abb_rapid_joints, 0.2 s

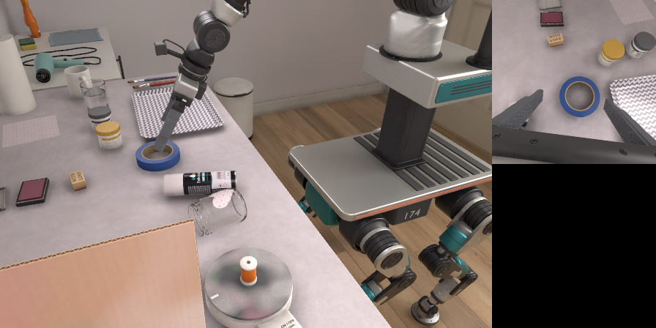R joints -7 50 -13 94 4 9 15, 680 -64 856, 46 -15 -87, -32 -95 0, 128. Torso joints 215. Camera 783 791 1326, -29 -77 -56, -93 36 -1
MoveAbsJ [-6.7,50.1,-12.8,94.0,4.3,9.0,15.3], vmax, fine, tool0;
g_MoveTo 128.0;
Set_torso [214.9];

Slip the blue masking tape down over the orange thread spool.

MoveAbsJ [-7.1,51.4,-13.6,93.1,4.5,8.2,15.8], vmax, fine, tool0;
